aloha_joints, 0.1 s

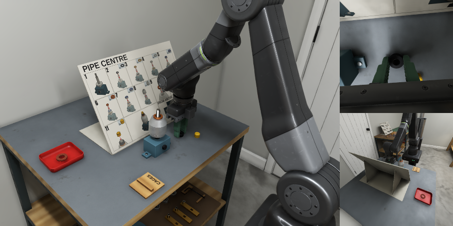R joints 6 40 91 0 48 -7, 528 -114 17, 0 0 -100, 1 -100 0, 26. Torso joints 419. Base. Camera 12 556 598, 56 -65 -51, -74 -67 5
[0.105, 0.707, 1.594, 0.003, 0.841, -0.114, 0.24, 0.419, 0.000, 0.000, 0.000]

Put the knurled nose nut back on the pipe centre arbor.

[0.104, 0.659, 1.578, 0.003, 0.905, -0.185, 0.00, 0.419, 0.000, 0.000, 0.000]
